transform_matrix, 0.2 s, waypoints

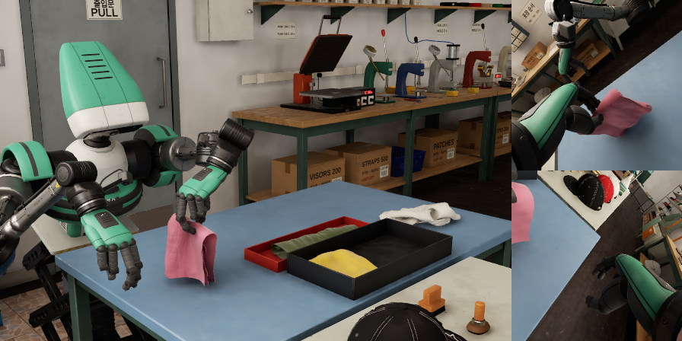R 693 -239 87, 0 0 -100, 99 12 0, 43, tips 15 18 124, 24 76 125, 6 76 125, -10 41 66, -22 39 60. L 656 -37 135, -1 -1 -100, 1 100 -1, 1, tips 15 -41 122, 23 -57 124, 6 -57 124, -10 -43 56, -22 -41 51. Base. Camera 1678 -725 555, -74 63 -23, 65 76 -1
right matrix: -0.122 0.992 -0.005 0.693 0.992 0.122 0.004 -0.239 0.004 -0.004 -1.000 0.087; gripper: 0.043; thumb: 0.015 0.018 0.124; index: 0.024 0.076 0.125; middle: 0.006 0.076 0.125; ring: -0.010 0.041 0.066; little: -0.022 0.039 0.060
left matrix: -1.000 0.014 -0.010 0.656 0.014 1.000 -0.012 -0.037 0.009 -0.012 -1.000 0.135; gripper: 0.001; thumb: 0.015 -0.041 0.122; index: 0.023 -0.057 0.124; middle: 0.006 -0.057 0.124; ring: -0.010 -0.043 0.056; little: -0.022 -0.041 0.051
base: 0.000 0.000 0.000

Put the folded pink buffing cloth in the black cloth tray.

right matrix: -0.122 0.992 -0.005 0.693 0.992 0.122 0.004 -0.239 0.005 -0.004 -1.000 0.088; little: -0.021 0.040 0.059
left matrix: -1.000 0.023 0.001 0.658 0.023 1.000 -0.014 -0.033 -0.001 -0.014 -1.000 0.167; gripper: 0.000; thumb: 0.017 -0.050 0.119; index: 0.022 -0.052 0.123; middle: 0.006 -0.054 0.122; ring: -0.011 -0.043 0.057
